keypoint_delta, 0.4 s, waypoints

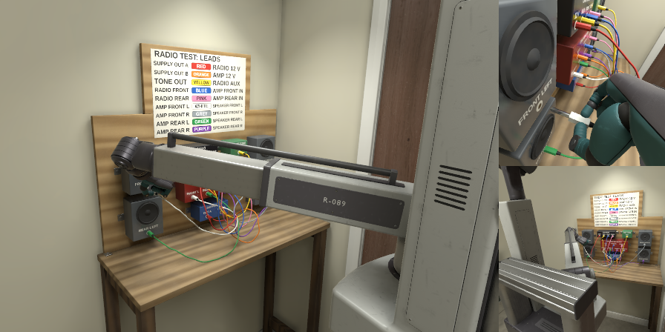R -297 349 1001, -29 89 36, 78 0 62, 0, tips 17 36 105, 19 57 103, 7 32 70, -8 29 63, -17 31 55. Base. Camera 1419, 1 24 97, 100 -2 0

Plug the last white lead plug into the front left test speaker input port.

R494497511495500495494500497t502513490i503488492m500500500r500500499l500500500
